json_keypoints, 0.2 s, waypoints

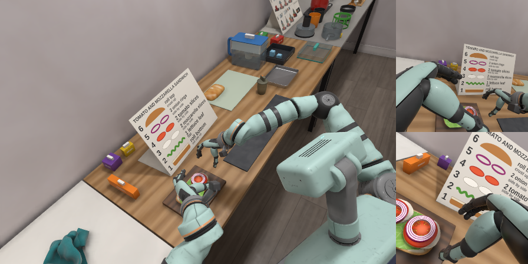R 621 70 124, -2 27 -96, 97 25 5, 64, tips 13 1 105, 20 77 106, 5 78 105. L 449 207 309, 40 -77 -49, -87 -49 6, 81, tips 13 10 103, 18 -89 104, 3 -89 105. Base. Camera 73 400 887, 63 -35 -69, -56 -82 -9
{"right": {"points": [623.6, 36.6, 239.1, 580.3, 59.2, 121.7, 661.6, 79.9, 125.7], "thumb": [12.8, 0.8, 104.7], "index": [20.3, 77.1, 105.7], "middle": [5.2, 77.6, 105.2]}, "left": {"points": [400.8, 299.9, 367.7, 405.5, 182.3, 312.1, 493.0, 231.6, 306.3], "thumb": [12.7, 10.3, 103.3], "index": [17.8, -89.0, 104.3], "middle": [3.4, -89.5, 105.3]}, "base": [0.0, 0.0, 0.000]}

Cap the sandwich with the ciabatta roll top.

{"right": {"points": [628.6, -2.7, 239.4, 583.8, 38.4, 127.8, 666.3, 53.5, 131.8], "thumb": [12.6, 1.3, 104.7], "index": [20.3, 77.3, 105.7], "middle": [5.2, 77.8, 105.2]}, "left": {"points": [400.5, 300.3, 367.6, 405.3, 182.7, 312.1, 492.8, 232.1, 306.4]}, "base": [0.0, -0.2, 0.000]}
